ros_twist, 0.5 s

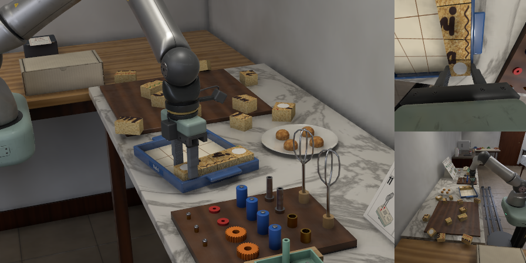R 434 -373 841, 0 0 -100, 25 -97 0, 48. Base. Camera 112 -1575 1441, 26 89 -38, 95 -30 -5

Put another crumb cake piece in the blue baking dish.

twist: {linear: {x: 0.001, y: 0.004, z: 0.040}, angular: {x: 0.00, y: 0.00, z: 0.01}}
gripper: {position: 0.063}
cmd_vel: {linear: {x: 0.000, y: 0.000}, angular: {z: 0.000}}
